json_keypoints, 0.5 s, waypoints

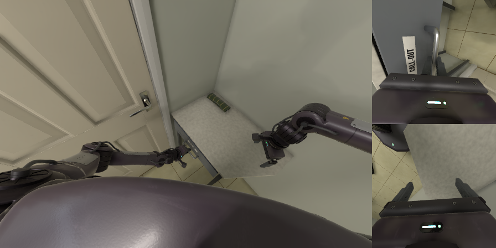R 378 -310 953, 0 0 -100, 100 9 0, 110. L 439 40 682, 51 -52 -69, -48 49 -73, 12. Base. Head 9 57. Camera 121 11 1531, 53 8 -84, 15 -99 0
{"right": {"points": [378.3, -310.5, 1072.9, 313.5, -316.3, 952.9, 443.0, -304.6, 952.9]}, "left": {"points": [377.0, 102.3, 764.3, 430.8, 48.1, 670.4, 446.2, 32.7, 693.5]}, "base": [0.0, 0.0, 0.000], "head": [0.152, 0.998]}

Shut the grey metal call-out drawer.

{"right": {"points": [378.9, -310.8, 1072.5, 314.1, -316.5, 952.5, 443.6, -304.8, 952.5]}, "left": {"points": [395.2, 84.6, 762.8, 451.4, 28.8, 671.8, 463.8, 16.3, 690.7]}, "base": [-0.1, 0.1, 0.001]}
